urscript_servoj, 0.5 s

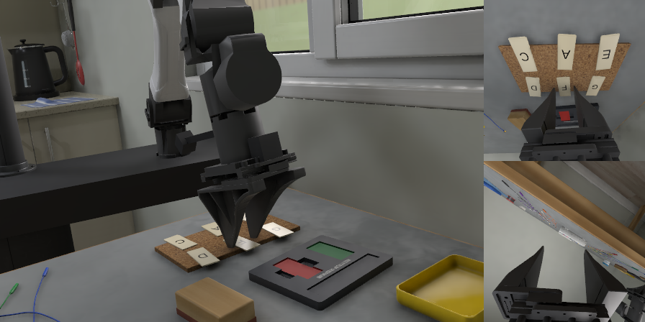R joints 2 -30 176 -35 90 -29, 349 -310 73, 93 3 -37, -21 87 -45, 75. L joints 5 36 89 43 95 21, 482 259 19, 23 6 -97, -28 96 0, 34. Camera 1007 50 249, -90 38 -24, 41 91 -9
servoj([0.0436, -0.5160, 3.0737, -0.6129, 1.5792, -0.4980]) # right
rq_move(0) # right
servoj([0.0922, 0.6213, 1.5446, 0.7523, 1.6528, 0.3648]) # left
rq_move(139) # left

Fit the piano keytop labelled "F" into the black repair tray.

servoj([0.0879, 0.6208, 1.5457, 0.7524, 1.6551, 0.3633]) # left
rq_move(170) # left
